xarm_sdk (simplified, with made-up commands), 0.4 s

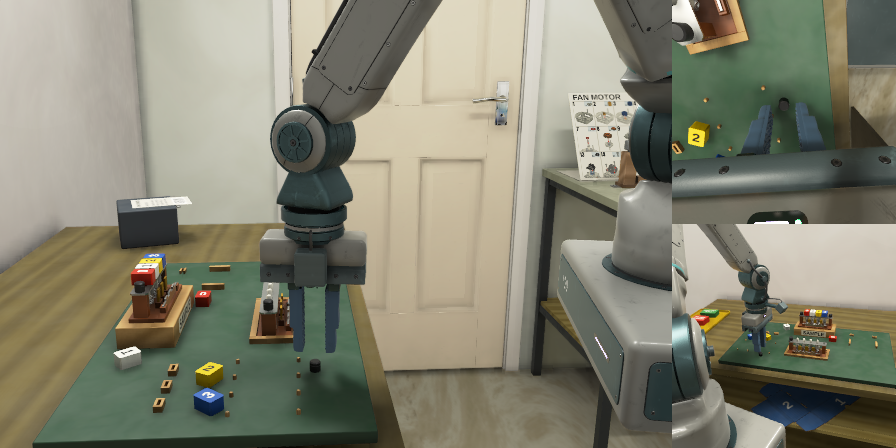R 472 125 52, 0 0 -100, -100 -8 0, 24. Base. Camera 347 778 354, 15 -96 -25, -99 -15 0
arm.set_servo_cartesian([472.5, 125.1, 52.3, -179.7, 0.1, -85.4])
arm.set_gripper_position(185)
base.move(0.0, 0.0, 0.0)

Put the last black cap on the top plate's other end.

arm.set_servo_cartesian([472.7, 125.2, 29.7, -179.8, 0.0, -85.5])
base.move(-0.1, 0.0, 0.0)
